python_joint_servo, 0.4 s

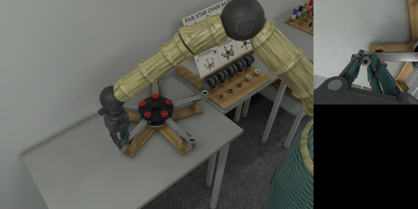R joints 138 -13 28 87 -12 -51 54, 752 145 116, 0 0 -100, -30 -95 0, 21. Torso joints 532. Camera 192 629 1033, 43 -56 -71, -82 -57 -4
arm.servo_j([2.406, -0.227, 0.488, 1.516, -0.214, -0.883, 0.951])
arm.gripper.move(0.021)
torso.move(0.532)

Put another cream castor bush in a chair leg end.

arm.servo_j([2.406, -0.228, 0.487, 1.516, -0.214, -0.885, 0.951])
arm.gripper.move(0.034)
